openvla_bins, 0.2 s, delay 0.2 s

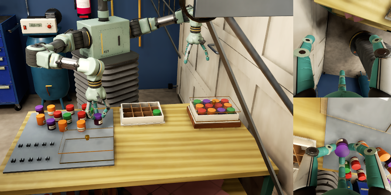R -231 81 1349, 0 89 45, -99 -7 14, 34, tips 0 -25 146, 22 13 146, -21 12 146. L 270 -232 1659, -1 89 45, -62 35 -70, 142, tips 0 82 147, 71 -41 147, -71 -41 147. Base. Camera 769, 0 -89 -45

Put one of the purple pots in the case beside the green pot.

154 121 138 128 85 107 35 128 128 128 128 128 128 128 128 128 128 128 128 128 128 128 255 128 128 128 128 128 128 128 128 128 128 128 128
